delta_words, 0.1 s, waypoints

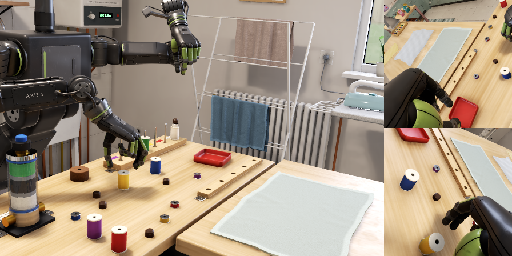R -154 404 1092, 0 100 0, 99 0 15, 51, tips 15 14 124, 24 79 126, 7 80 125, -10 40 66, -21 40 59. L -24 194 1401, -1 100 0, -50 0 87, 8, tips 15 -30 125, 16 -64 126, 6 -43 74, -10 -40 66, -21 -39 59. Base. Camera 476, 2 26 96, 100 -6 0

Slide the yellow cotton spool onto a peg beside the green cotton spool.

R away 1 tipaway 0 close 2t500503500i500497500m500497500r500500500l500500499 L right 0 tipaway 0 open 1t500500500i499499499m500500500r500500499l500500499 B500499500
